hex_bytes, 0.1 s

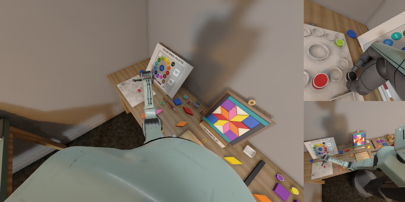R -43 736 677, 0 100 0, 8 0 100, 15, tips 20 33 149, 20 81 150, 8 54 76, -13 51 68. Base. Camera 765, 0 82 57, 100 0 0

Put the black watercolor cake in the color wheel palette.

7F97F379E800800800CCB8007D18017F982C8008007F98348007F782E800800800
